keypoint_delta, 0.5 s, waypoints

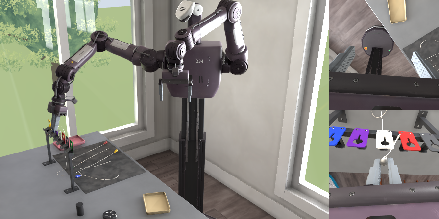R -558 769 1702, -21 96 -21, 71 0 -71, 13. L 44 544 1505, 0 100 0, -99 0 11, 110. Camera 1049, 0 37 93, 100 0 0

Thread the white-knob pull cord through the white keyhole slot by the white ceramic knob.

R500515500503500497497500503 L500500500500500500500500500
